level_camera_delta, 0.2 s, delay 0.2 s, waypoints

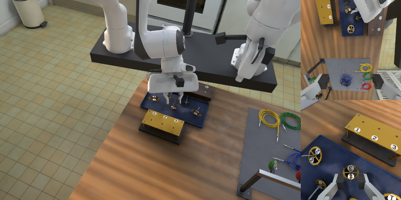R 117 659 546, 7 65 -76, -99 -6 -14, 26. L 291 426 486, -10 99 -3, 42 7 91, 80. Camera 1497, 3 77 64, 100 -4 0

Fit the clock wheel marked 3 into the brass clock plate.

R500503498500500500474 L500500500
